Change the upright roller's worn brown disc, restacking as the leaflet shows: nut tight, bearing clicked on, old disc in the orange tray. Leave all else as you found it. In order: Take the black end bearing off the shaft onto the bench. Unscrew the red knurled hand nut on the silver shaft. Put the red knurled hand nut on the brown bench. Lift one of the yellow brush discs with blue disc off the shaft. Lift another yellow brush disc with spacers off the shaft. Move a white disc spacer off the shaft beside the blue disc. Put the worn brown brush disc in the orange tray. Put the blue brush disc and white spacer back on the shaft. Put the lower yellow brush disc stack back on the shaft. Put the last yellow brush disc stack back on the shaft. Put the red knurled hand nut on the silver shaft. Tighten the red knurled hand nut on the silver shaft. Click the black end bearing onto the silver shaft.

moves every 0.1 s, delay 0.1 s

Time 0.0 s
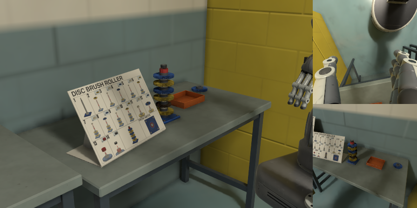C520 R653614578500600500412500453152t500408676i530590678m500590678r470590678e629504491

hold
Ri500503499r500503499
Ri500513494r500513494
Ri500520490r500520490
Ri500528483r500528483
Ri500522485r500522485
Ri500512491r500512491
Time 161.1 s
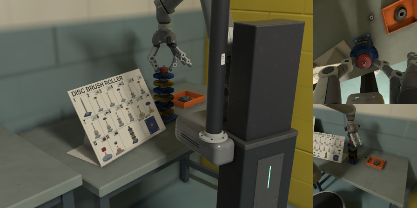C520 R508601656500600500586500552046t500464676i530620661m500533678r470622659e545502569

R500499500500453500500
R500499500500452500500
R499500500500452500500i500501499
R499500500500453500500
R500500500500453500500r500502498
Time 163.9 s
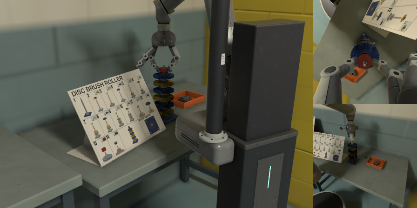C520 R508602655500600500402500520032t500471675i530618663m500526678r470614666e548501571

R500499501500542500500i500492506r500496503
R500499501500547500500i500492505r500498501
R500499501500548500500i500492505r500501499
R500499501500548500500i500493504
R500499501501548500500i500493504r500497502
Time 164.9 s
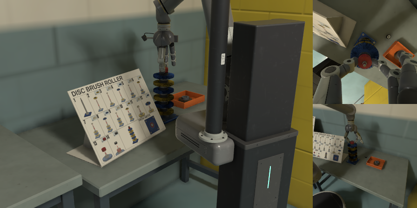C520 R508602655500600500538500592032t500471675i530598675m500526678r470603673e546501570

R501499501501548500500i500497501r500498501
R501499501500548500500e494500497
R501499501500549500500r500498501
R501499501500549500500
R501499501500548500500
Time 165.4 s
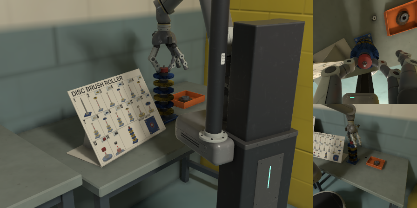C520 R508602655500600500597500525032t500471675i530594676m500526678r470601674e543501569

R501499501500549500500r500498501
R501499500501550500500
R501499500501550500500
R501499500500550500500
R501499500500547500500
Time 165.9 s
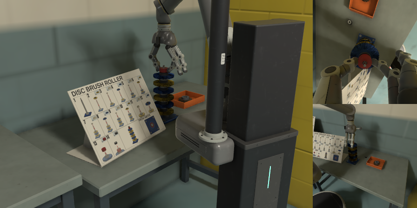C520 R508602655500600500577500436032t500471675i530594676m500526678r470599675e541502567

R501499500500540500500
R501499500500524500500
R501499500500509500500
hold
hold
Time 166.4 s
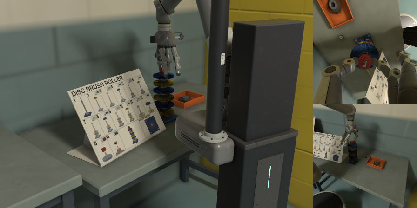C520 R508602655500600500537500407032t500471675i530594676m500526678r470599675e540502567

R501499500500498500500t500525490m500463483r500499500
Rt500510497m500485495
Rt500499500m500501500r500501500
R501499500500497500500t500498500m500502500r500501500
R501499500500485500500t500497500m500502500
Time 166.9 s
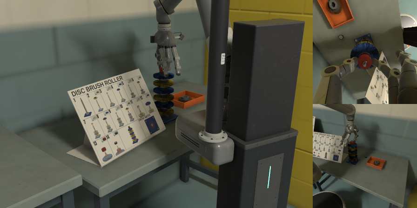C520 R508602655500600500539500408035t500469676i530594676m500528678r470600675e540502567

R500500500500472500500t500497500m500503500
R500500500500461500500t500495500i500514493m500505500r500511493
R500500500500454500500t500497500i500517491m500504500r500514491
R500499500500451500500i500517490r500515490
R500499500500450500500i500516489r500515489
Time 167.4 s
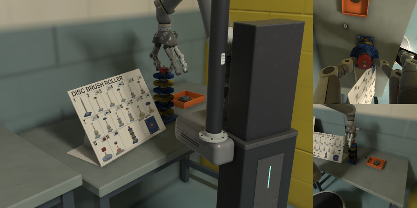C520 R508602655500600500587500451045t500465676i530608670m500533678r470610668e543502568

R500500500500450500500i500514490r500512491
R500500501500450500500i500510492r500508493
R500500501500450500500
R500500500500450500500i500503498r500502498
R500500500500451500500
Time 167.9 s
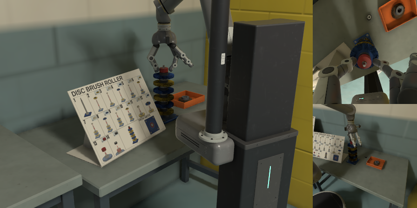C520 R508601656500600500590500544045t500465676i530623658m500533678r470623658e545501569

R500500500500452500500
R500500500500452500500
R500500500499452500500
R500500500499452500500
R500500501500453500500
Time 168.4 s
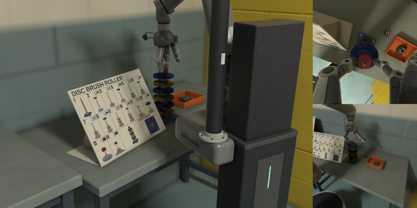C520 R508602656500600500518500598045t500465676i530624658m500533678r470625657e546501570

R500499500500453500500
R500499500500452500500
R499500500500452500500
R500500500500453500500
R500500499500453500500e499501499
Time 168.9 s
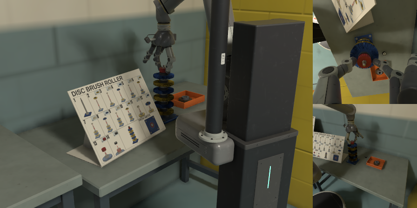C520 R508601656500600500432500574045t500465676i530623658m500533678r470625657e548501571

R500500499500455500500
R499500499500458500500
R501500501500471500500
R500500500500488500500
R500500500
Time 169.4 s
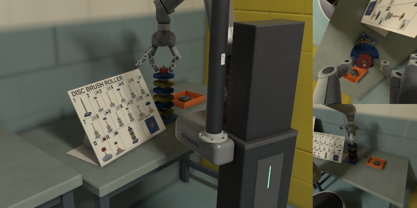C520 R508601656500600500401500512045t500465676i530623658m500533678r470625657e548501571

R500500500500500500500
hold
Rt500501500m500499500
Rt500505500m500495500
hold
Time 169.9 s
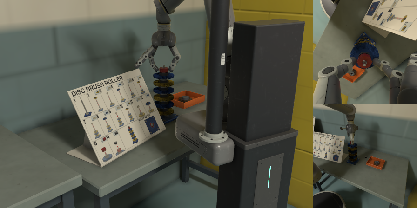C520 R508601656500600500401500512043t500466676i530623658m500532678r470625657e548501571

Rt500505500m500495500
Rt500505500m500495500
Rt500500501m500495500
Rt500501500m500499500
Rt500512496i500499501m500482494r500496503
Rt500524491i500496504m500466485r500493506
Rt500531486i500492507m500456476r500493506
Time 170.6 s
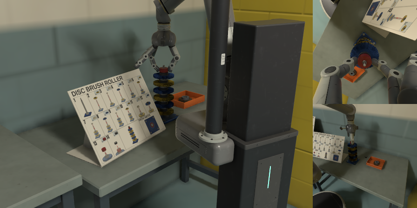C520 R508602656500600500401500512032t500471676i530623659m500526678r470622659e548501571

Ri500491507m500457477r500492506
R500499500500509500500t500531487i500492506m500456477r500492506
R500499500500522500500i500492506r500492506
R500499500500534500500i500492505r500492505
R500499500500542500500i500493504r500492505
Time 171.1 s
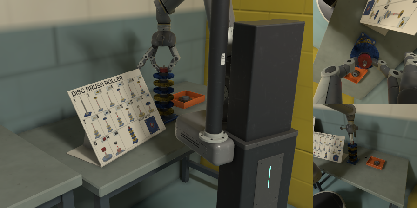C520 R508602656500600500406500534030t500472675i530611668m500525677r470611668e548501571

R500499500500547500500i500497502r500492505
R500499501500548500500i500495503r500492505
R500499501500548500500i500494503r500492504
R500499501500548500500i500497502r500495502
R500499501500548500500i500497501r500497501
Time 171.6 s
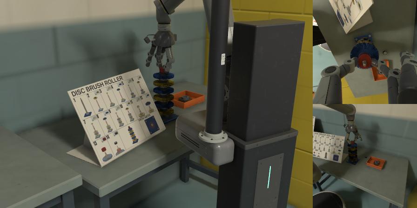C520 R508602656500600500468500595030t500472675i530601674m500525677r470599675e547501570

R500499501500548500500i500497501r500497501
R500499501500548500500i500498500
R500499501500548500500i500497501
R500499501500548500500i500496502
R500499501500548500500
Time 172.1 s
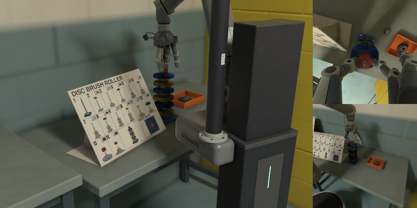C520 R508602655500600500557500582030t500472675i530598675m500525677r470595676e545501569

R500499501500548500500e494500497
R500499501500548500500
R500499501500548500500
R501499501500548500500
R501499501501549500500
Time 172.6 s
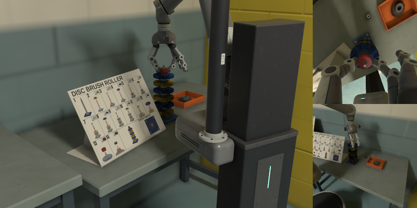C520 R508602655500600499600500504030t500472675i530595676m500525677r470595676e543502569

R501499501501550500500
R501499501500550500500
R501499501500550500500
R501499501501546500500
R501499501501539500500
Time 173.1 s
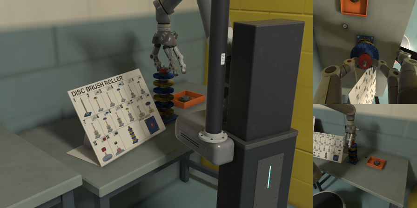C520 R508602655500600500562500421030t500472675i530595676m500525677r470595676e541502567

R501499501500523500500
R501499500500508500500
hold
hold
R501499500500499500500t500523492m500465485
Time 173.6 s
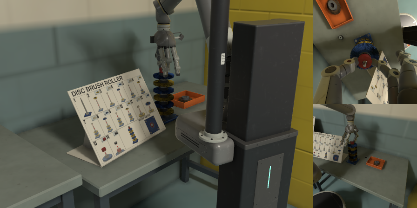C520 R508602655500600500536500407030t500472675i530595676m500525677r470595676e540502567

R501499500500498500500t500508498m500487497
Rt500499500m500501500
R501499500500497500500t500498500m500502500
R501500501500486500500t500497499m500503499
R501500501500473500500t500497500m500503500
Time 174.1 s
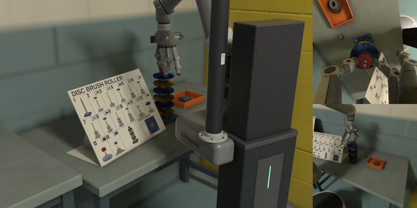C520 R508602655500600500546499411036t500469675i530595676m500528678r470595676e540502567

R501500500500461501500t500495500i500514492m500506500r500514493
R500500500500453501500i500517491m500506500r500520489
R500500500500450500500i500517490m500504500r500522486
R500500500500450500500i500516489m500501500r500515489
R500500500500450500500i500512490r500511492
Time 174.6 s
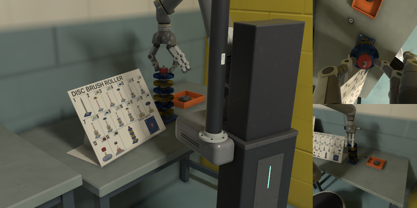C520 R508602655500600500598500478046t500464675i530614665m500534678r470618663e543502569

R500499501500450500500i500510492
R500500501500451500500r500504497
R500500500500452501500r500502498
R500500500500452501500
R500500500500452500500
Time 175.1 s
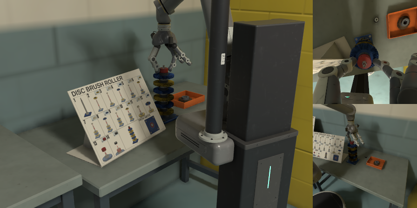C520 R508602656500600500575500566046t500464675i530625657m500534678r470622659e545501570

R500500500500452500500
R500499500500453500500r500503497
R500499500500453500500r500503497
R499500500500452500500r500503497
R500500500500452500500r500503497
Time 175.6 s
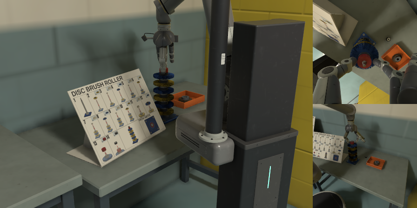C520 R508602656500600500492500600046t500464675i530624657m500534678r470619662e547501570

R500500500500452500500r500506495
R500500500500453500500
R500500500500453500500r500507493e498500500
R500500500500452500500r500503497
R499500499500454500500r500502498
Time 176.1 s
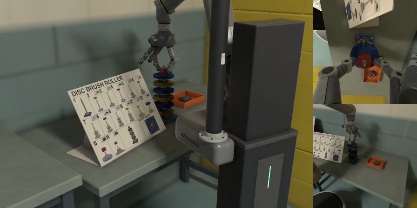C520 R508602656499600500416500554046t500464675i530624657m500534678r470622659e547501571

R500500500500458499500
R500500500500469499500r500504496
R500500500500486500500
hold
Rr500504496
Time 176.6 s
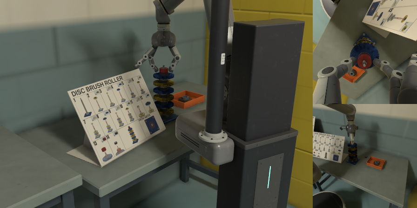C520 R508602656500600500401500511046t500464675i530624657m500534678r470622660e548501571

hold
Rt500504500m500496500r500503497
hold
Rm500496500
Rt500504500m500496500
Rt500500501m500496500
Rt500499500m500496500
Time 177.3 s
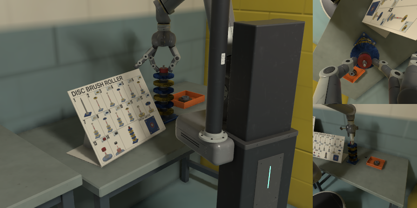C520 R508602656500600500401500512037t500467676i530624657m500528678r470621661e548501571

Rt500505499m500493498
Rt500517495i500497503m500477492r500500499
Rt500523492i500492507m500468487r500496503
Ri500491508m500469487r500493505
R500499500500507500500t500524491i500491507m500465484r500494504
R500499500500520500500t500523492i500491507m500466485r500496502
R500499500500533500500t500517494i500492506m500474490r500499501
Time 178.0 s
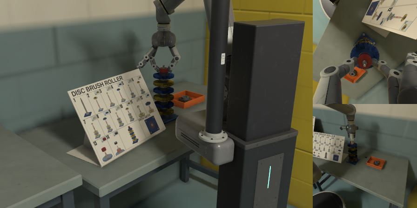C520 R508602656500600500402500521032t500470675i530614666m500526677r470607671e548501571

R500499500500542500500t500521493i500493505m500470488
R500499500500546500500t500525490i500497502m500463483
R500499500500548500500t500528489m500459480
R500499500500548500500t500529488m500458479
R500499500500548500500
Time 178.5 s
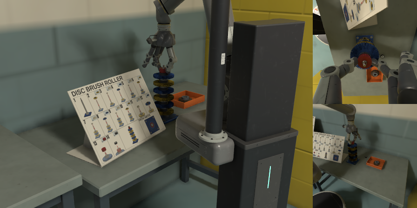C520 R508602656500600500450500586032t500470675i530606672m500525677r470607671e547501571

R500499500500548500500
R500499501500548500500
R500499501500548500500
R500499501500548500500
R500499501500548500500
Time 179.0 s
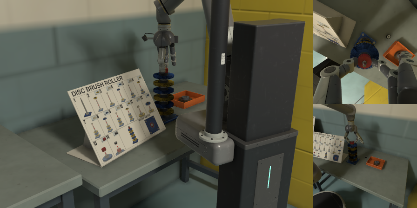C520 R508602655500600500538500592032t500470675i530606672m500525677r470607671e546501570

R500499501500548500500
R500499501500548500500
R500499501500548500500e494501496
R500499501500548500500
R500499501500549500500
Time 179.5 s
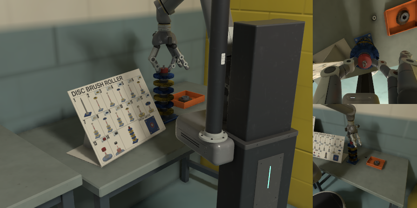C520 R508602655500600500597500525032t500470675i530606672m500525677r470607671e543502569

R500499501500549500500
R500499501501550499500
R500499501501551499500
R501499501500550500500
R501499501500546501500
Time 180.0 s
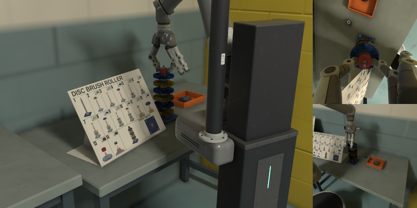C520 R508602655500600500576500435032t500471675i530606672m500525677r470607671e541502567

R501499501500540500500
R501499501500524500500
R501499501500509500500
hold
hold
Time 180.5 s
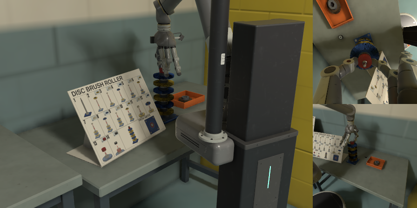C520 R508602655500600499536500407032t500471675i530606672m500525677r470607671e539502567

R501499501501498500500t500523491i500502499m500465484
Rt500509498i500501500m500486496
R501499501500498500500t500499500m500500501
R501499501500496500500t500498500m500501500
R502500500500486500500t500497500m500502500
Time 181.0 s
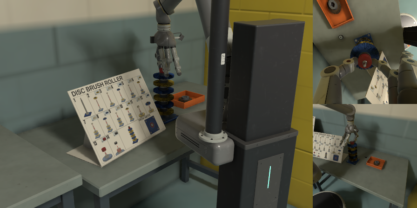C520 R508602655500600500538500408035t500469675i530606672m500528678r470607671e540502567

R502500500500473500500t500497500m500502499
R501500500500462500500t500497499m500502499
R500500500500454500500
R500500500500451500500t500499500i500507495m500503500r500506495
R500500501500451500500i500512492r500511492
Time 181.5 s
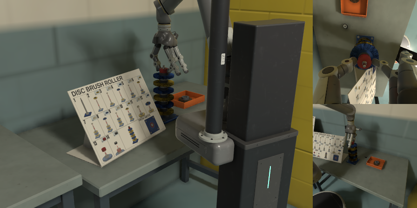C520 R508602655500600500587500450042t500465675i530605672m500530677r470607671e542502568

R500500501500451500500i500509494m500502501r500509493
R500500500500451500500t500499501i500513490
R500500500500451501500r500510492
R500500500500451500500i500509492m500501500
R500500500500451500500r500507494
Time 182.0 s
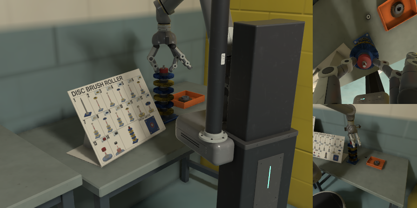C520 R508602656500600500591500541046t500464676i530620661m500533678r470620661e545501569

R499500500500451500500
R500500500500454500500i500502498
R500499500499458500500
R500499500499470500500
R500500501500486500500
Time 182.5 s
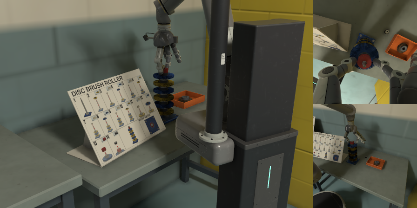C520 R508602656500600500528500596046t500464676i530624657m500534678r470624657e546501570

hold
hold
Rt500504500m500496500
Rt500505500m500495500
Rt500505500m500495500
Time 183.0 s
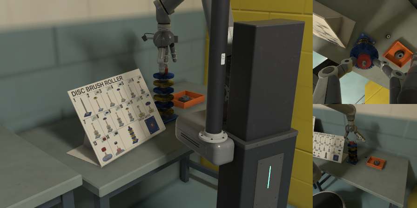C520 R508602656500600500522500598042t500466676i530624657m500531678r470624657e546501570

Rt500499500m500495500
Rt500499500m500495500
Rm500495500
Rt500508498i500499501m500492497r500499501
Rt500520494i500494505m500475490r500494505
Rt500531488i500493506m500460480r500493506
Rt500532487i500492506m500457478r500492506
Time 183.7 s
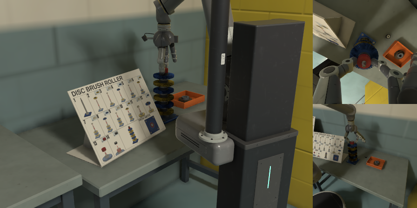C520 R508602656500600500522500598034t500468676i530621660m500526677r470621660e546501570

R500499500500502500500t500532487i500492506m500456477r500492506
R501499500500514500500i500492506r500492506
R501499500500527500500t500531488i500492505r500492505
R501499500500538500500i500492505r500492505
R501499500500546500500i500492505r500492505
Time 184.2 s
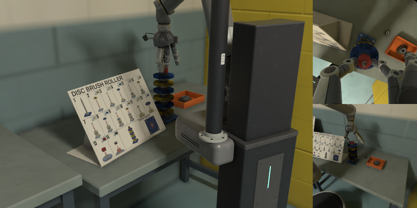C520 R508602656500600500549500587033t500469675i530609668m500526677r470609669e546501570

R500499500500548500500i500492505r500492505e494501497
R500499500500548500500i500492505r500492505
R500499500500548500500i500493504r500494503
R500499500500549500500
R500499500500549500500
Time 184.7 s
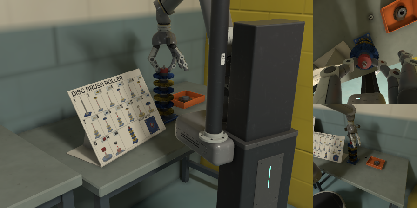C520 R508602655500600500599500514033t500470675i530598675m500526677r470598675e543502569

R500499500500548500500r500498501
R500499500500547500500
R500499500501544500500
R500499500501536500500
R499499500500520501500
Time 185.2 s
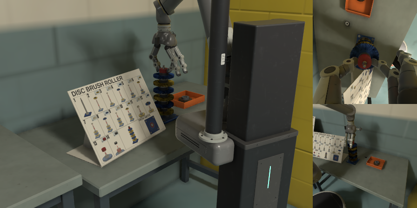C520 R508602656500600500574500433031t500471675i530597676m500525677r470596676e541502568

hold
R500499500
hold
R500500500500503500500
R500499500500507500500
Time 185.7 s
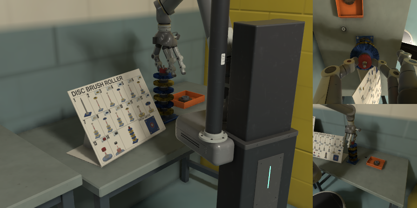C520 R508602655500600500567500426030t500472675i530597676m500525677r470596676e541502568

R500499500500512500500
R500500500500515500500
R500500500500514500500
R500500500500509500500
hold
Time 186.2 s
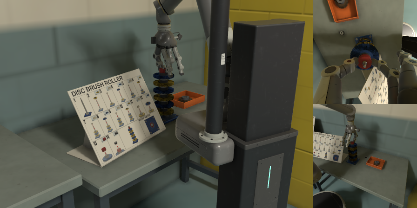C520 R508602655500600500552500414030t500472675i530597676m500525677r470596676e540502567

hold
R500499500t500519493m500470487
Rt500504499m500492498
R500498500t500499500m500501500
Rt500498500m500502500
Rt500497500m500503500
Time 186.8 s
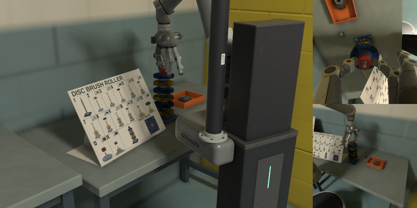C520 R508602655500600500550500414035t500470675i530597676m500528678r470596676e540502567

R500499500t500497500m500502500
R500493500m500502500
R501486500i500509495m500503500r500510495
R502480500500499500500t500499500i500516490r500517490
R505478502500496500500t500499500i500516490r500517490
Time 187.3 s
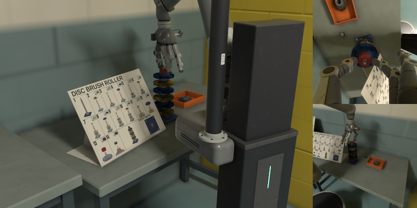C520 R508596655500600500550500413041t500467675i530604672m500531678r470604672e543501566

R517481506500487500500i500516489m500501500r500515490
R531486511500477500500t500499500i500513490r500513490
R541490515500471500500i500510492r500509492
R544492517500467500500
R543495518499465500500r500505496
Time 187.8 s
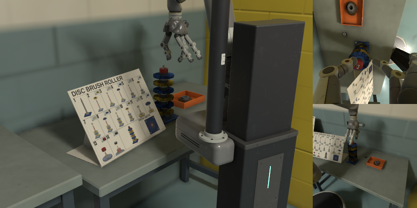C520 R525589662500600500582500443043t500466675i530623658m500532678r470619662e549500567

R541497519500464500500r500503497
R538501521500464500500i500501499
R535505522500465499500r500505496
R530510524500465499500r500505496
R521519526500463500500
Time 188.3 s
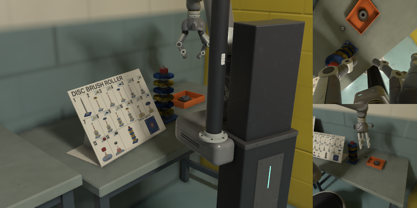C520 R546590673500600499600500508043t500466675i530624657m500532678r470621661e548503577

R508527528501461500500r500504496
R492533525501459500500e486513527
R479535520501458500500
R471534516501458500500
R467532513501458500500
